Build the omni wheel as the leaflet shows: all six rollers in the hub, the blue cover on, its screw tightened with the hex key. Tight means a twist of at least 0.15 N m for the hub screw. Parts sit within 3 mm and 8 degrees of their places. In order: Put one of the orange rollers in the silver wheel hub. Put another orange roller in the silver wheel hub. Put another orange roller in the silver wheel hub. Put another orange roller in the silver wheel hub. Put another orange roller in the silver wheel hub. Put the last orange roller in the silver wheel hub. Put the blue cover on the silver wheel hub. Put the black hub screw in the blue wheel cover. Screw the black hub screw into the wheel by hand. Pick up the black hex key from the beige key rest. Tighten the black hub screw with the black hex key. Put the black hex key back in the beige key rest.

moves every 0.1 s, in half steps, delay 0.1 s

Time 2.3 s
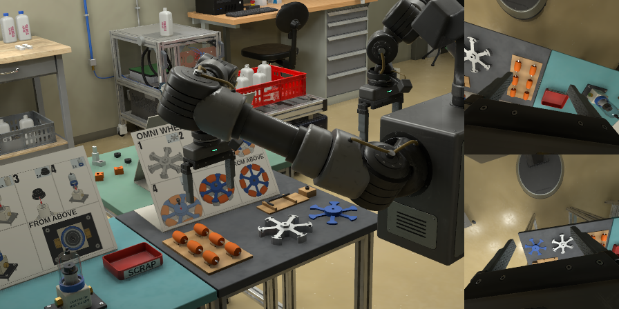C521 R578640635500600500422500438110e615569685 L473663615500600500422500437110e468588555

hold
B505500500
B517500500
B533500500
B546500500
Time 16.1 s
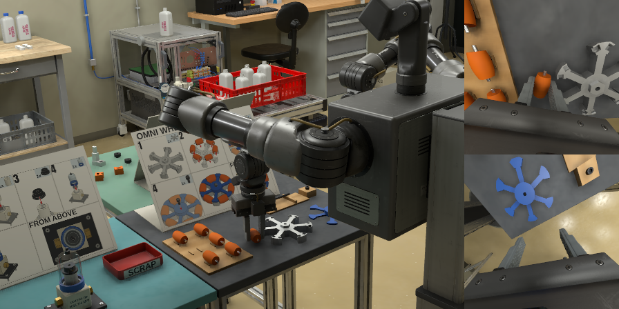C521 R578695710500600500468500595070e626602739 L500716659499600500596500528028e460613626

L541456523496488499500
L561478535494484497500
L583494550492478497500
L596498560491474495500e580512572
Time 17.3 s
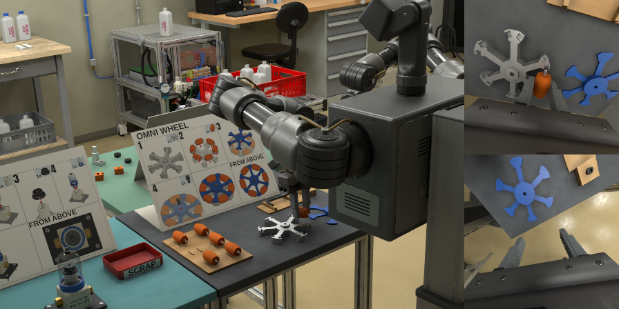C521 R578695710500600500468500595070e626602739 L534711679507599490582500557028e489615649

hold
L500500498
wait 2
L500504498
L500508498
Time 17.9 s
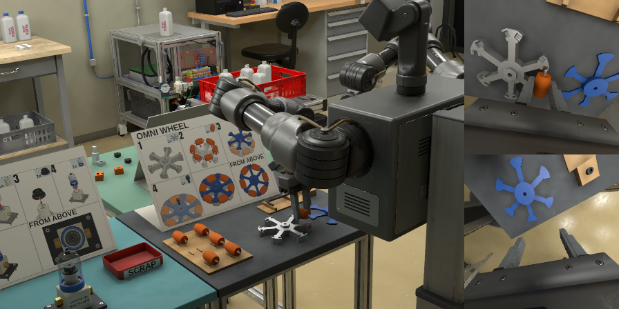C521 R578695710500600500468500595070e626602739 L535712679507599490582500558028e489616649

L500512500
L498514502502500502500
L498516502513500508500
L498516502522500513500
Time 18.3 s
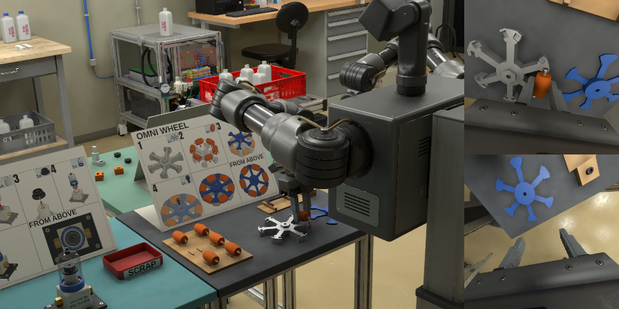C521 R578695710500600500468500595070e626602739 L535714679507599490582500558028e489617650

L500516500518500512500
L500514500509500507514
L500512500500500502508
hold
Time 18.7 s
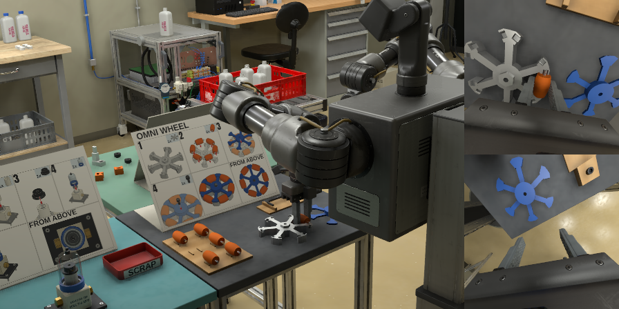C521 R578694710500600500468500595070e626602739 L534717679500600500582500558028e490618650

hold
L500498498
L500486500
L498472500
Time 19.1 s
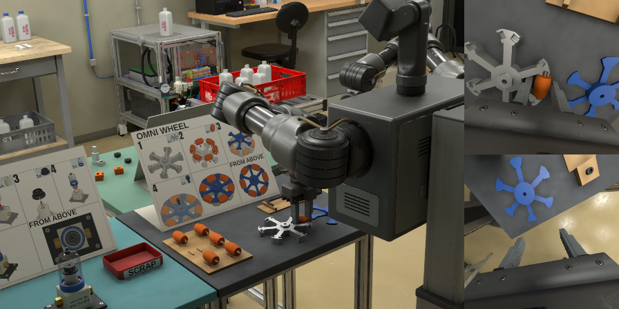C521 R578695710500600500468500595070e626602739 L534718680500600500582500558036e490619650

L494454497
L486444488
L473454475
L455472463
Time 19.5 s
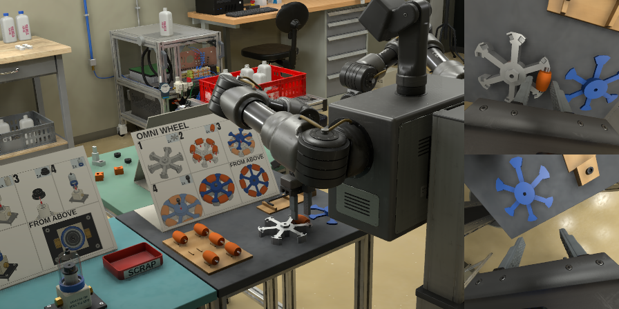C521 R578695710500600500468500595070e626602739 L533710679500600500582500558036e488613649

L433488448e436480456
L417496436e420482442
L408498427
L406500423500500500505
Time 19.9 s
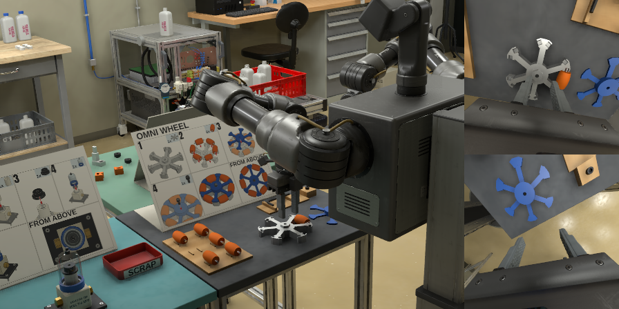C521 R578695710500600500468500595070e626602739 L522707670500600500582500558036e477609641

L404498424
L403498422
L404498424e425492403
L408500427e435492403
